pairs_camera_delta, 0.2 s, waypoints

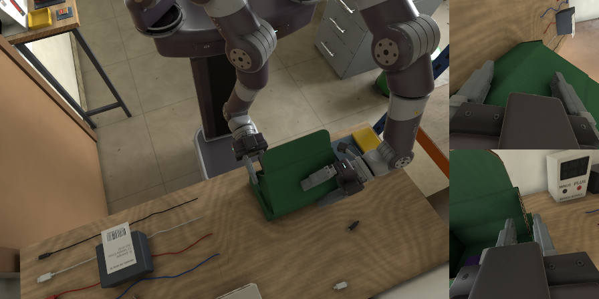R 104 79 733, 32 89 -33, -95 31 -9, 30. L 251 125 728, -79 51 33, -61 -57 -55, 94. Base. Camera 1629, -3 -44 -90

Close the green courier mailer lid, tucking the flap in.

R: position x=+0 y=+1 z=+0 rotation rx=-0.2 ry=-0.1 rz=+0.2 grip=+7 | L: position x=+0 y=-1 z=+1 rotation rx=+0.2 ry=-0.3 rz=-0.1 | base forward=+0 left=+0 turn_left=+0.0
